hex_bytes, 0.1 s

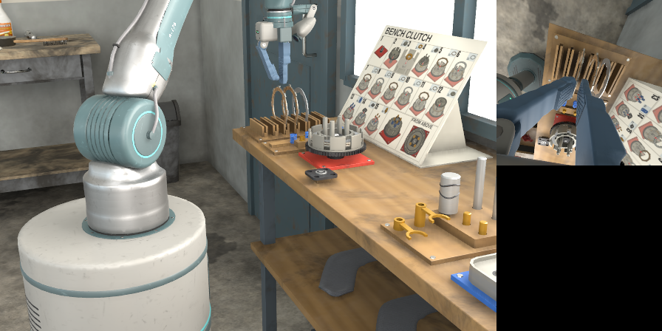R 77 299 1627, 1 100 -1, 95 -1 31, 8. Base. Camera 437, -1 31 95, 100 3 0

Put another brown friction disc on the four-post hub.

800803865800800800E66800800800
